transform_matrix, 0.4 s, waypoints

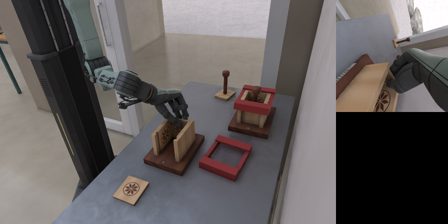R 549 -105 109, 54 1 -84, 3 100 3, 4, tips 18 44 148, 31 67 150, 7 67 149, -13 51 68. Base. Camera 878 -772 635, -41 73 -54, 89 44 -9
matrix: -0.843 0.029 0.537 0.549 0.043 0.999 0.012 -0.105 -0.536 0.033 -0.844 0.109; gripper: 0.004; thumb: 0.018 0.044 0.148; index: 0.031 0.067 0.150; middle: 0.007 0.067 0.149; ring: -0.013 0.051 0.068
base: 0.000 0.000 0.000

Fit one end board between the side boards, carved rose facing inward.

matrix: -0.849 0.029 0.528 0.550 0.042 0.999 0.012 -0.105 -0.527 0.032 -0.849 0.105; gripper: 0.006; thumb: 0.018 0.043 0.148; index: 0.031 0.068 0.150; middle: 0.007 0.068 0.149
